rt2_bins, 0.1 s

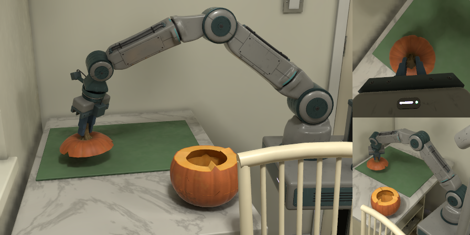R 752 23 112, 28 -21 -93, -59 -81 1, 22. Base. Camera 501 1266 588, -2 -94 -33, -100 2 0

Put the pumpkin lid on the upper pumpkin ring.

0 126 130 129 128 128 128 226 128 128 128
